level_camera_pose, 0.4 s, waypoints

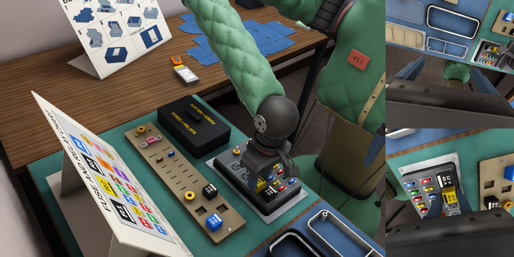R 181 628 499, 0 100 1, -80 0 -60, 33. L 355 407 329, 0 100 0, -62 0 79, 110. Camera 686, 2 68 74, 100 -3 0
R545657375500600501420500440033 L589602332500600500438500579110

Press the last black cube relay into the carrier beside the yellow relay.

R534646373
